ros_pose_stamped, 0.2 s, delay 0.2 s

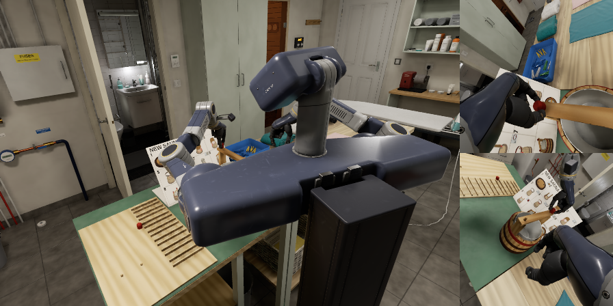R 501 -202 1193, 0 0 -100, 62 78 0, 19, tips 15 23 125, 15 71 126, 7 43 75, -10 40 66, -21 39 60. L 706 -3 1141, 0 -2 -100, -81 59 -1, 7, tips 15 -32 125, 15 -63 126, 6 -44 69, -10 -41 62, -21 -40 56. Base. Camera -361 297 1645, 85 -27 -45, -32 -95 -4
right_pose: {position: {x: 0.5006, y: -0.2024, z: 1.1931}, orientation: {x: 0.330, y: 0.944, z: 0.002, w: 0.000}}
right_gripper: {position: 0.0192}
right_thumb: {thumb_x: 0.0149, thumb_y: 0.0229, thumb_z: 0.1247}
right_index: {index_x: 0.0153, index_y: 0.0711, index_z: 0.1259}
right_middle: {middle_x: 0.0066, middle_y: 0.0432, middle_z: 0.0745}
right_ring: {ring_x: -0.0100, ring_y: 0.0405, ring_z: 0.0660}
right_little: {little_x: -0.0214, little_y: 0.0390, little_z: 0.0597}
left_pose: {position: {x: 0.7065, y: -0.0033, z: 1.1414}, orientation: {x: 0.455, y: -0.891, z: 0.009, w: 0.004}}
left_gripper: {position: 0.0069}
left_thumb: {thumb_x: 0.0152, thumb_y: -0.0315, thumb_z: 0.1249}
left_index: {index_x: 0.0153, index_y: -0.0632, index_z: 0.1258}
left_middle: {middle_x: 0.0064, middle_y: -0.0435, middle_z: 0.0693}
left_ring: {ring_x: -0.0097, ring_y: -0.0410, ring_z: 0.0617}
left_little: {little_x: -0.0212, little_y: -0.0402, little_z: 0.0557}
base: {forward: 0.0000, left: 0.0000, turn_left: 0.000}

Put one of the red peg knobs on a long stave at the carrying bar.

right_pose: {position: {x: 0.5006, y: -0.2025, z: 1.1930}, orientation: {x: 0.330, y: 0.944, z: 0.002, w: 0.000}}
right_gripper: {position: 0.0190}
right_thumb: {thumb_x: 0.0151, thumb_y: 0.0229, thumb_z: 0.1247}
right_index: {index_x: 0.0152, index_y: 0.0711, index_z: 0.1258}
right_middle: {middle_x: 0.0065, middle_y: 0.0435, middle_z: 0.0741}
right_ring: {ring_x: -0.0101, ring_y: 0.0405, ring_z: 0.0652}
right_little: {little_x: -0.0215, little_y: 0.0387, little_z: 0.0592}
left_pose: {position: {x: 0.7061, y: -0.0039, z: 1.1376}, orientation: {x: 0.455, y: -0.891, z: 0.009, w: 0.000}}
left_gripper: {position: 0.0094}
left_thumb: {thumb_x: 0.0154, thumb_y: -0.0292, thumb_z: 0.1248}
left_index: {index_x: 0.0152, index_y: -0.0655, index_z: 0.1258}
left_middle: {middle_x: 0.0063, middle_y: -0.0434, middle_z: 0.0698}
left_ring: {ring_x: -0.0098, ring_y: -0.0411, ring_z: 0.0620}
left_little: {little_x: -0.0209, little_y: -0.0402, little_z: 0.0556}
base: {forward: -0.0001, left: 0.0001, turn_left: 0.000}
